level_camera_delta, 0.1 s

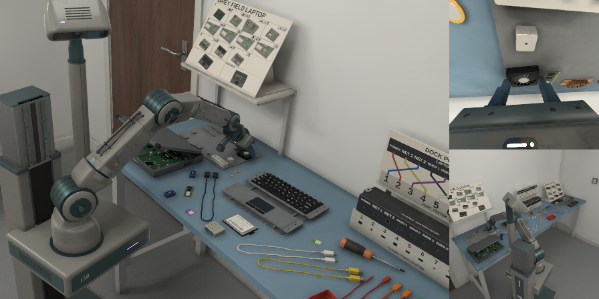R 168 986 1786, 40 80 44, -74 -1 68, 55. Base. Camera 1013, 4 48 87, 100 -8 0

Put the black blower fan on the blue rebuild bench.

R500498500500500500494 B500500500
